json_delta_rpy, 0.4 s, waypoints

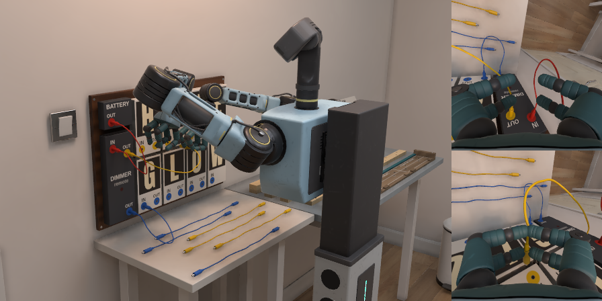R 495 11 255, 3 50 -86, 0 86 50, 0, tips 19 -4 107, 19 6 107, -19 10 106, -19 -10 106. L 446 198 312, 5 44 -90, -19 88 42, 28, tips 18 22 109, 19 -22 109, -19 -23 110, -19 22 109. Base. Camera -683 1263 741, 61 -75 -27, -77 -63 1

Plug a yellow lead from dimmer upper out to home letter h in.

{"right": {"position": {"x": 14.9, "y": 76.7, "z": -1.5}, "rotation": {"roll": -0.5, "pitch": 0.0, "yaw": 0.0}, "thumb": {"thumb_x": 0.0, "thumb_y": 12.8, "thumb_z": -12.6}, "index": {"index_x": 0.0, "index_y": -19.8, "index_z": -20.1}, "middle": {"middle_x": 0.0, "middle_y": -19.1, "middle_z": -18.8}, "ring": {"ring_x": 0.0, "ring_y": 19.4, "ring_z": -18.9}}, "left": {"position": {"x": -118.5, "y": 47.3, "z": -15.8}, "rotation": {"roll": -4.8, "pitch": -1.5, "yaw": 15.3}, "grip": 0.13, "thumb": {"thumb_x": 0.0, "thumb_y": -5.8, "thumb_z": -1.0}, "index": {"index_x": 0.0, "index_y": 6.8, "index_z": -1.5}, "middle": {"middle_x": 0.0, "middle_y": 7.6, "middle_z": -1.5}, "ring": {"ring_x": 0.0, "ring_y": -6.8, "ring_z": -1.5}}, "base": {"forward": 0.1, "left": 0.0, "turn_left": 0.0}}
